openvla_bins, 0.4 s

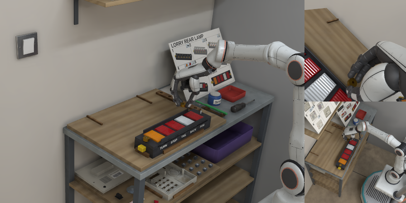R 133 4 1920, -8 89 45, -88 -28 39, 17, tips 21 47 176, 34 85 177, 9 86 177, -14 60 82, -31 58 74. Camera 969, 7 -89 -45

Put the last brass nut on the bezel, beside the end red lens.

179 124 134 128 118 122 4 128 128 128 128 128 128 128 128 128 128 128 128 128 128 128
